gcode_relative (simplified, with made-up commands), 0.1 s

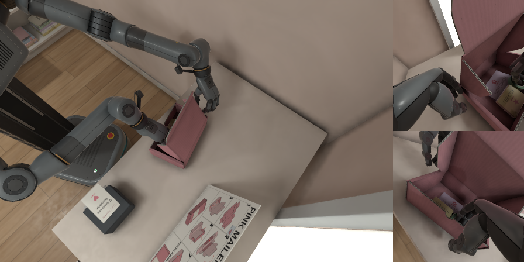R 593 21 41, -7 1 -100, 99 -13 -7, 45, tips 17 16 123, 26 77 124, 6 76 124, -15 78 121. L 722 173 82, -20 -22 -96, -86 50 6, 21, tips 17 -28 124, 25 -65 125, 6 -65 125, -14 -66 121. Base. Camera 805 -255 878, -9 37 -92, 97 25 1

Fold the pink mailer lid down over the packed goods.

T1 G91 G1 X3.6 Y-1.1 Z0.0 A0.0 B0.0 C0.0 S46.2
T2 G91 G1 X0.0 Y0.0 Z0.0 A0.0 B0.0 C0.0 S24.7
